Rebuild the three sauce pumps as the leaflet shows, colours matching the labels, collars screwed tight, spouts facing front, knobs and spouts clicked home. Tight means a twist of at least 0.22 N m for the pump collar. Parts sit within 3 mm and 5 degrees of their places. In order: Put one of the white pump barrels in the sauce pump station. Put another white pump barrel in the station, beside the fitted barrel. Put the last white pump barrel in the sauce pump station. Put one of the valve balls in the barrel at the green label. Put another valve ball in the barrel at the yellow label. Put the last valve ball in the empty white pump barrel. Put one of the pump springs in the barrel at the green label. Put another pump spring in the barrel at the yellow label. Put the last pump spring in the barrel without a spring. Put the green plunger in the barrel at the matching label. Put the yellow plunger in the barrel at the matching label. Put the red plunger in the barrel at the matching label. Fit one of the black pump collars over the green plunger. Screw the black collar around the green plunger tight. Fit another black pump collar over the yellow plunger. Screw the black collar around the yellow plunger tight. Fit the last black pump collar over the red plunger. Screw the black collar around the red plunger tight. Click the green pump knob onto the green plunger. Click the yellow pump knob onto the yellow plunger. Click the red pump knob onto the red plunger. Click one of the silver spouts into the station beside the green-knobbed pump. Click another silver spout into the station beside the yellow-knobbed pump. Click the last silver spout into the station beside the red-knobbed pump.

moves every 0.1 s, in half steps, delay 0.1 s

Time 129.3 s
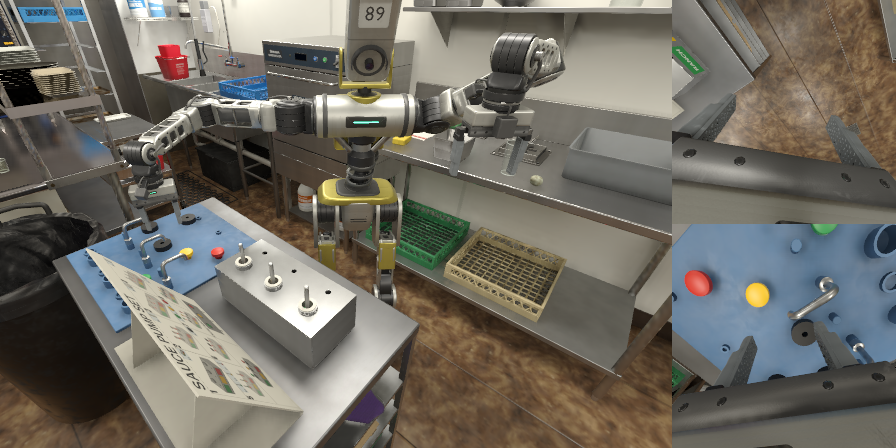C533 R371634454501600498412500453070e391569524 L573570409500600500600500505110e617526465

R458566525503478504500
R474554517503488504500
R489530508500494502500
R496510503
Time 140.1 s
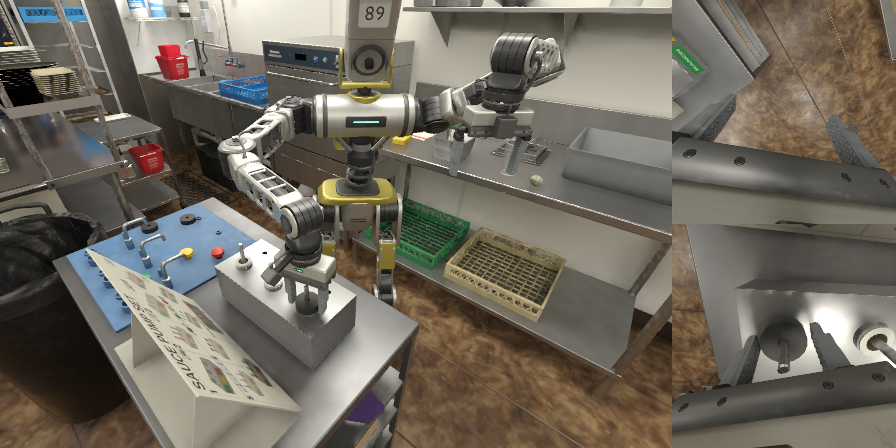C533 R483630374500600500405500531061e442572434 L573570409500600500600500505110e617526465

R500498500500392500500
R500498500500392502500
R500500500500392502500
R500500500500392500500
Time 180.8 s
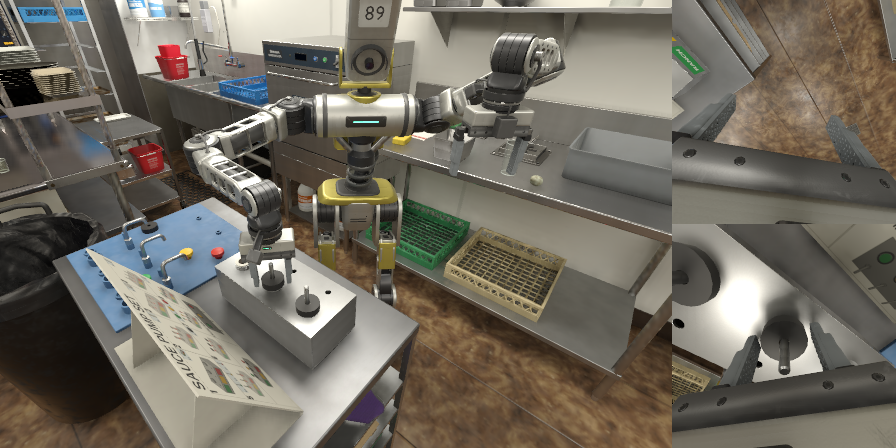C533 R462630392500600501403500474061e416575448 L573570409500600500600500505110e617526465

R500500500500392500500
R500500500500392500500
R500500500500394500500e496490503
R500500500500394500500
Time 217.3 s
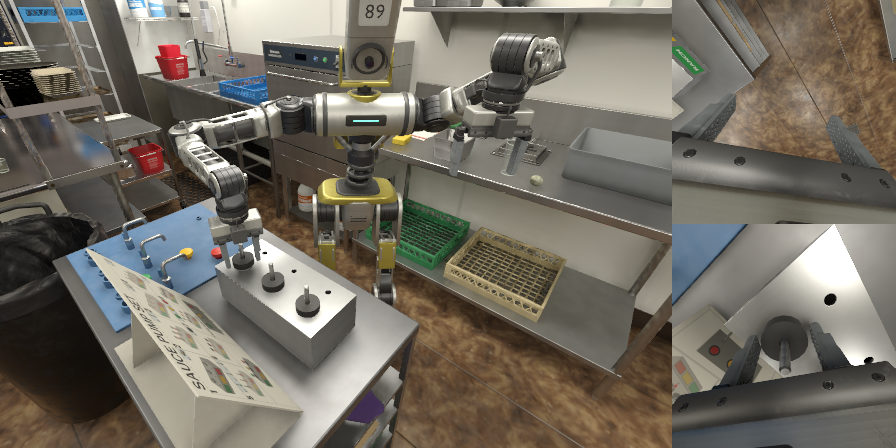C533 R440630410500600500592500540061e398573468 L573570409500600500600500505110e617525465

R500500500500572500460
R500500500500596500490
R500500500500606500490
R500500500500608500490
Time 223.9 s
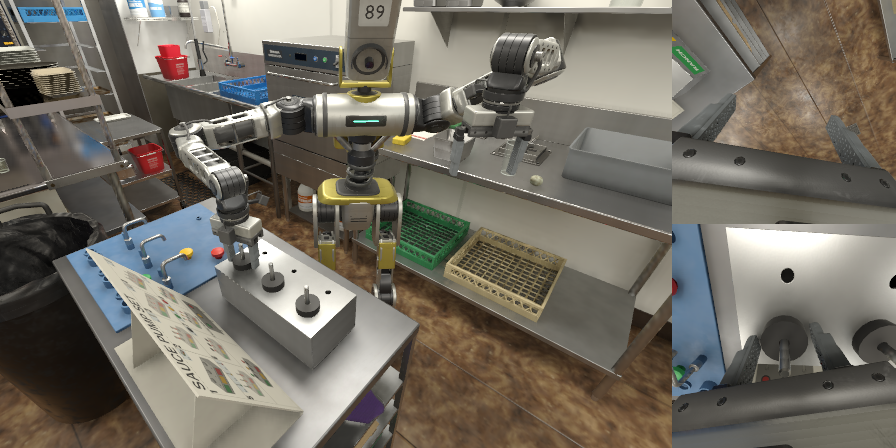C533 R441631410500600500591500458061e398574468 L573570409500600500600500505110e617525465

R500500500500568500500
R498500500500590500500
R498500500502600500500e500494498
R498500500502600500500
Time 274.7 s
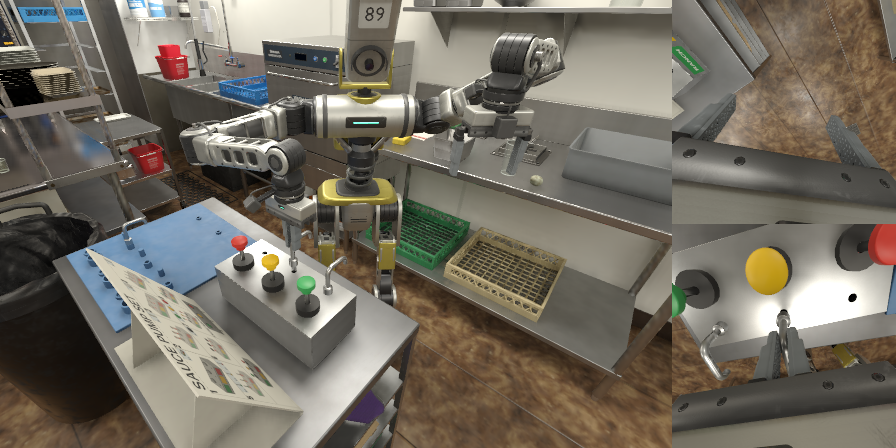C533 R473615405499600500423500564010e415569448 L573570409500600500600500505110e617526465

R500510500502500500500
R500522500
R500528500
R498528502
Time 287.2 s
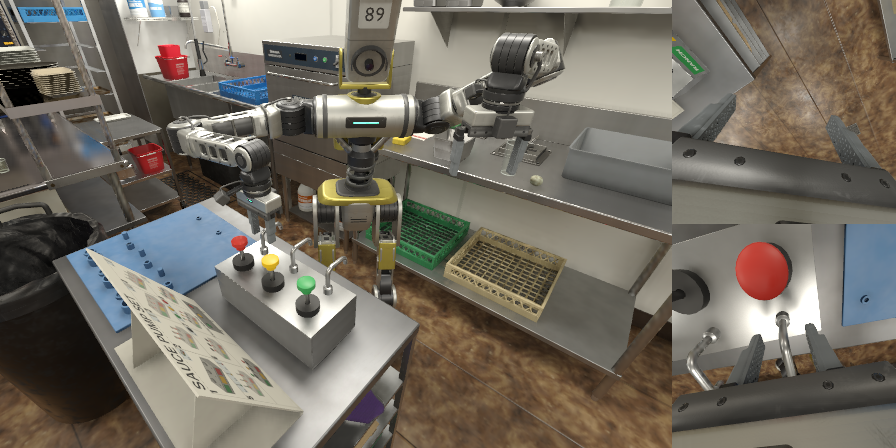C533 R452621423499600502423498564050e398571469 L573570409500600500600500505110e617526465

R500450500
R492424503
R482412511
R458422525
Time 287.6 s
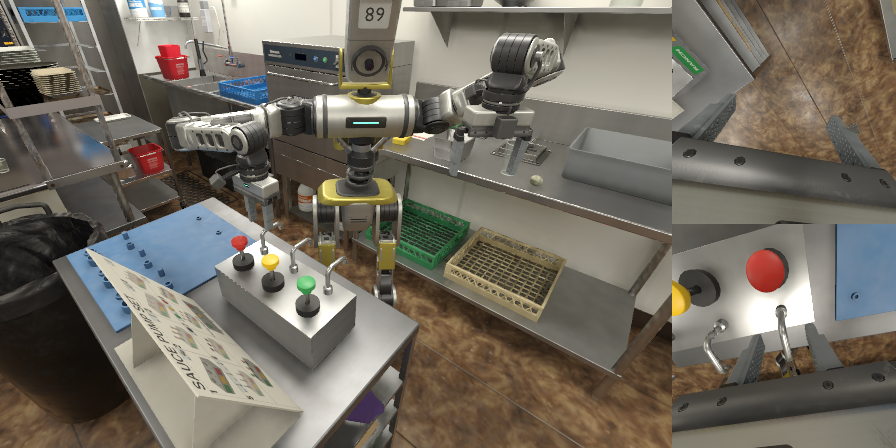C533 R451608424499600502423498564050e398568469 L573570409500600500600500505110e617526465

R434442540
R421458548
R421464546
R435472537
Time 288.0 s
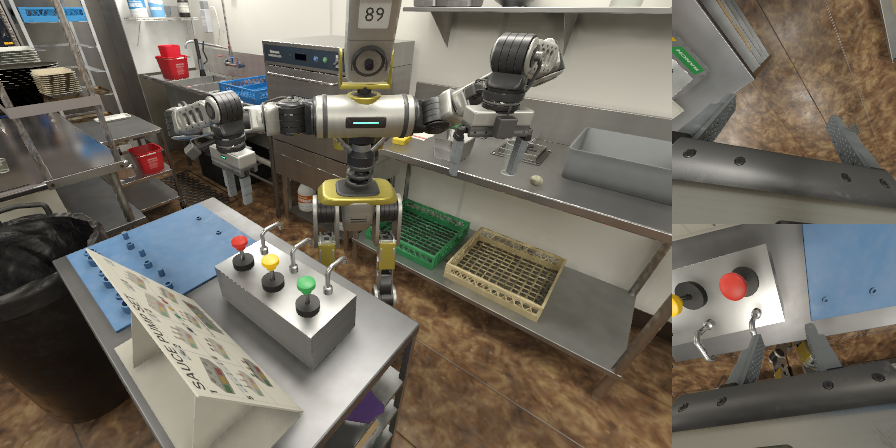C533 R437596432499600502423498564050e393565480 L573570409500600500600500505110e617526465

R452480528
R472490517
hold
hold
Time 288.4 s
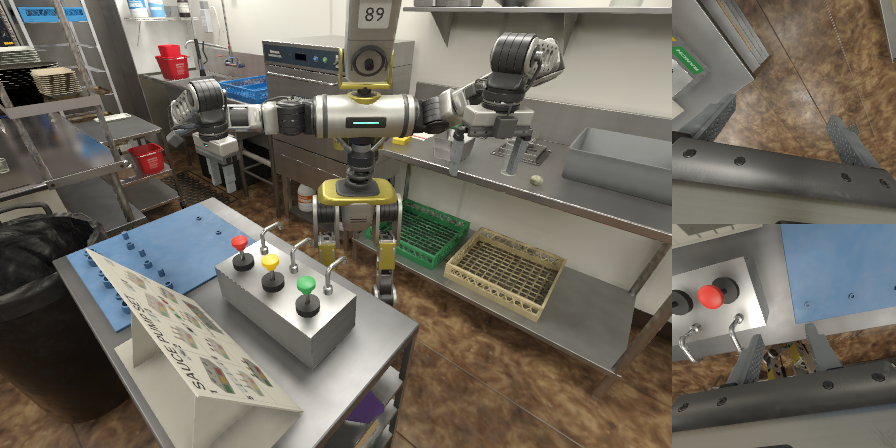C533 R428593437499600502423498564050e390565490 L573570409500600500600500505110e617526465

hold
hold
R500500500
hold
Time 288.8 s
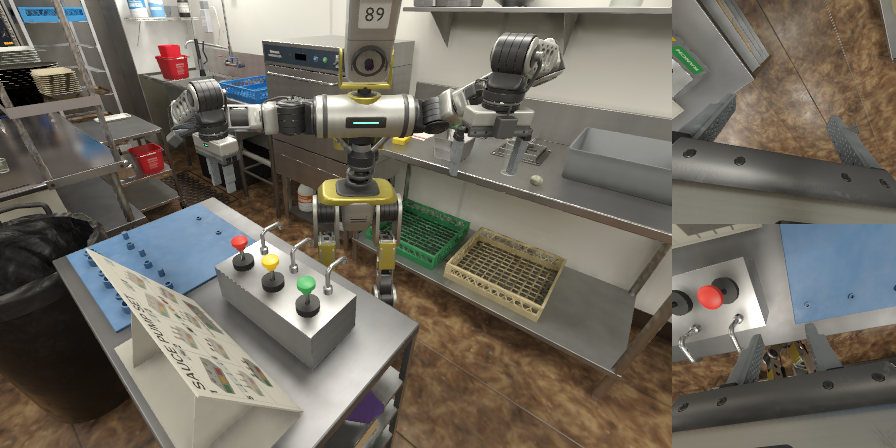C533 R428593437499600502423498564050e390565490 L573570409500600500600500505110e617526465

hold
hold
hold
hold
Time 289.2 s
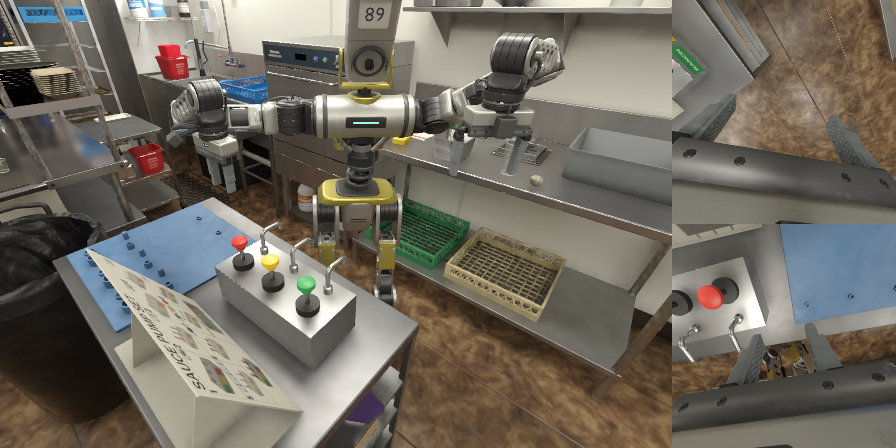C533 R428593437499600502423498564050e390565490 L573570409500600500600500505110e617526465

done
